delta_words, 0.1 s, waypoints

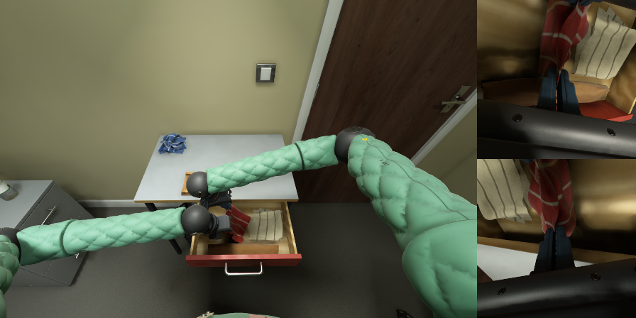R -43 723 419, 42 90 12, -91 42 0, 2. L -41 733 326, 41 88 26, 91 -42 0, 4. Base. Head 0 46. Camera 1516, 0 72 69, 100 0 0

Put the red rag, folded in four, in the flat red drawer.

R left 14 down 7 away 1 tipaway 0 close 2 L left 15 down 7 tipaway 0 close 4 B500500500 E504498
